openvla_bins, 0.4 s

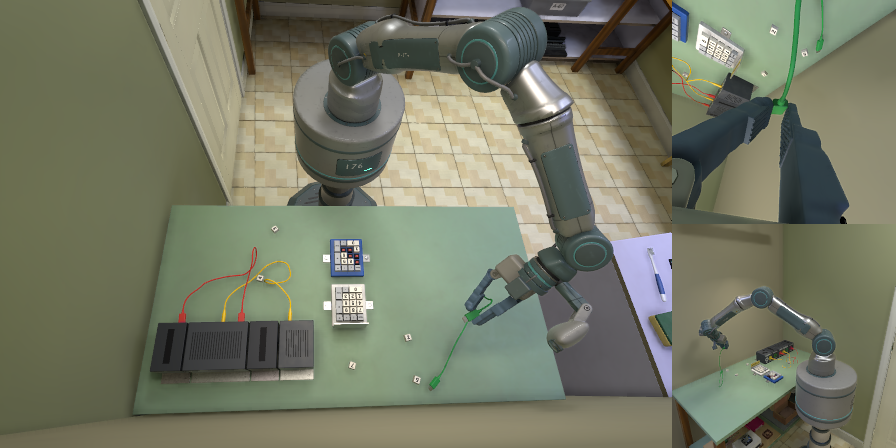R 306 201 771, -58 66 48, 49 75 -43, 15. Base. Camera 1039, 6 -43 -90

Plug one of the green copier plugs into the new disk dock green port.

134 68 79 132 126 117 0 128 128 128
